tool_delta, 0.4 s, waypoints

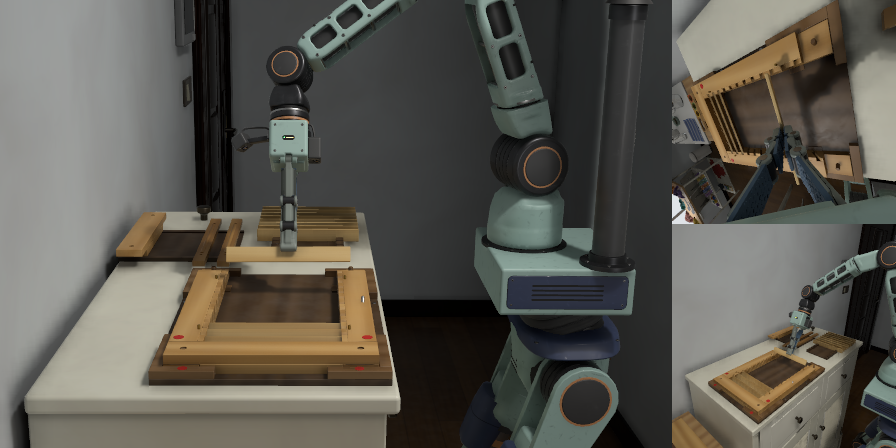R -70 395 1425, 1 89 -46, -1 46 89, 4. Base. Camera 480, 0 25 97, 100 -1 0

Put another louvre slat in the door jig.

R512392572524500500496 B500500500
